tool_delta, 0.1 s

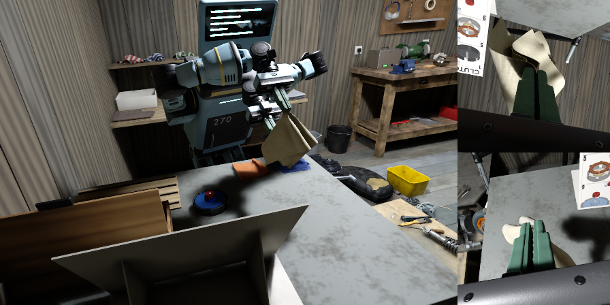R 151 220 769, 27 62 -73, -94 -1 -35, 3. L 130 324 827, 30 48 -82, 94 0 34, 2. Base. Camera 558, -3 42 91, 100 7 0

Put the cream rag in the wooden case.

R522509483499504500497 L477492492502497501498 B500500500
